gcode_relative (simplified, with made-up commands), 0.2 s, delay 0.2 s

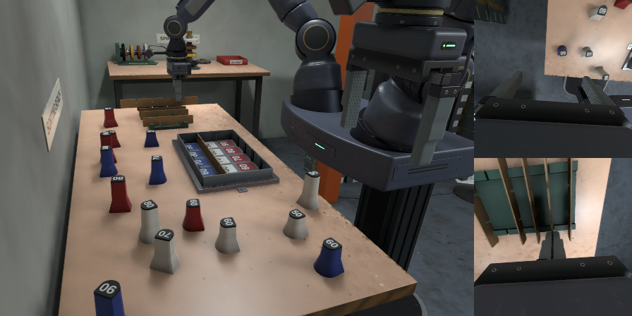R 411 -450 59, 0 -1 -100, -1 -100 1, 1. L 341 399 229, 0 0 -100, 0 -100 0, 110. Base. Camera 643 700 364, -34 -85 -41, -93 35 5

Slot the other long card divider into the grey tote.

T1 G91 G1 X-5.3 Y44.7 Z1.6 A0.0 B0.0 C11.4 S0.2
